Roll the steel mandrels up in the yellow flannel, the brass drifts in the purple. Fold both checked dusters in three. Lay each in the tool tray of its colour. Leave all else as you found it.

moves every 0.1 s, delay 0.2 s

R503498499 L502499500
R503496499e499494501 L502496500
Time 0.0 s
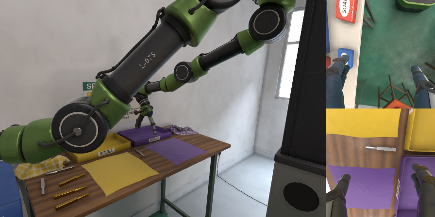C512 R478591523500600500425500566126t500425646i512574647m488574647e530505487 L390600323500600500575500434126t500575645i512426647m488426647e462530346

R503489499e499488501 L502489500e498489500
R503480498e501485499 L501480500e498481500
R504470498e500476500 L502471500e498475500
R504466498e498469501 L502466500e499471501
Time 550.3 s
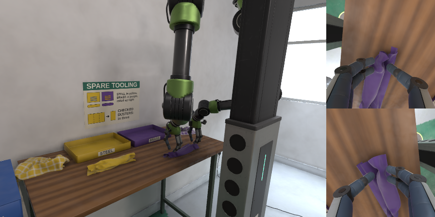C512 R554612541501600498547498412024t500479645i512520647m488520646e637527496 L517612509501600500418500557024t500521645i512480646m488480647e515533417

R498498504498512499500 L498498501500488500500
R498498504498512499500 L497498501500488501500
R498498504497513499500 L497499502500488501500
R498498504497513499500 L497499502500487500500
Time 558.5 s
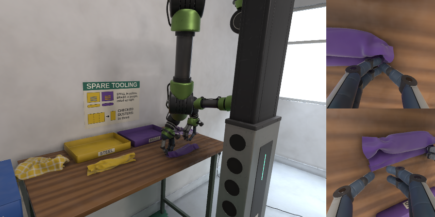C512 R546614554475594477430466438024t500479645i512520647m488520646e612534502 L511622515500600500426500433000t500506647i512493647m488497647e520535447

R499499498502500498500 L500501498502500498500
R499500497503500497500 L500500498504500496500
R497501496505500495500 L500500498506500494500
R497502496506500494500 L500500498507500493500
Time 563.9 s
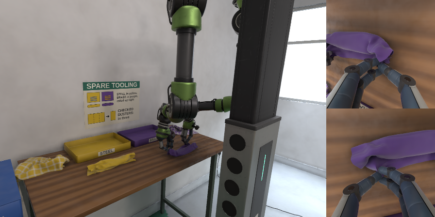C512 R543617548489599491426486434000t500494645i512504647m488502646e611535506 L511617515526593525430536438000t500503646i512493647m488500646e520535430

R503496497503499506500 L502497497504500505500
R504496497503500506500 L502496498504500505500
R504496497503500506500 L503496498504500504500
R504496496503500505500 L503497497504500504500
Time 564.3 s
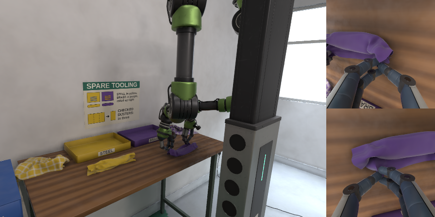C512 R543616547484598494427484433000t500494645i512504647m488502646e615534504 L511616515521593528429535439000t500503646i512493647m488500646e520535426

R503496497503500505500 L503497497504500505500
R503497496503500505500 L502497498504500505500
R503497497503500505500 L502497497504500505500
R504497496503500505500 L502498497504500504500
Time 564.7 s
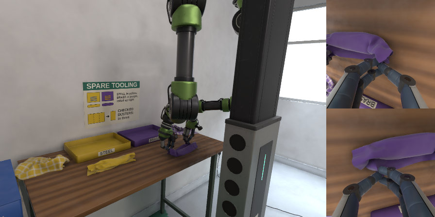C512 R544615547478598497428482433000t500494645i512504647m488502646e620533503 L512615514517593532427534441000t500503646i512493647m488500646e520534423

R504497496504500505500 L503498497504500504500
R504497496504500505500 L503497498504500504500
R504498496504500505500 L503498497504500505500
R504498497503500505500 L503498497504500505500
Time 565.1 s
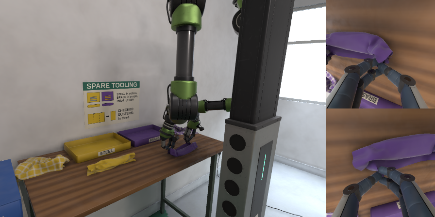C512 R545614546473596501429481432000t500494645i512504647m488502646e624532501 L513615514513592536425533442000t500503646i512493647m488500646e519534420

R504498496503499505500 L503498497504500504500
R504498496504499505500 L503498497504500504500
R503498496504499505500 L503498497504500504500
R504499496504500505500 L503498496504500504500
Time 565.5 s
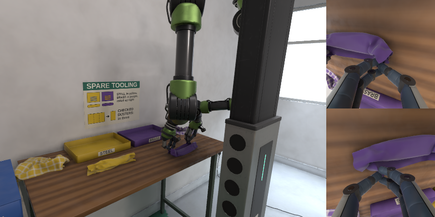C512 R546614545467594505431480431000t500495645i512504647m488502646e628531500 L513614513508591541424532444000t500503645i512493647m488500646e518533417

R504498496504500505500 L503498497504500504500
R504498496504500505500 L503499497504500504500
R504498496504500505500 L503499497504500505500
R503499496504500505500 L503499496504500505500
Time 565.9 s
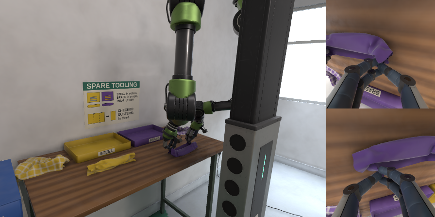C512 R547613544463593508432479430000t500495645i512504647m488502646e633529500 L514613512504589544423531445000t500503645i512493647m488500646e517533415

R504499495504500505500 L503499496504499504500
R504499495504499505500 L503499496504499504500
R504499496504499505500 L504499496504500504500
R505499496504500504500 L504499496504500504500
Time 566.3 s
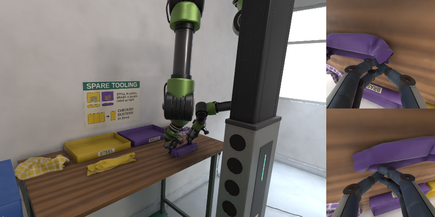C512 R548613543458590513433479429000t500495645i512504647m488502646e637528501 L515613511499588548421529446000t500503645i512493647m488500646e515532413

R504499496504500504500 L504499496504500504500
R504499495504500504500 L503499496504500504500
R504500495504500505500 L503499496504500504500
R505500495504500505500 L503500496504500504500
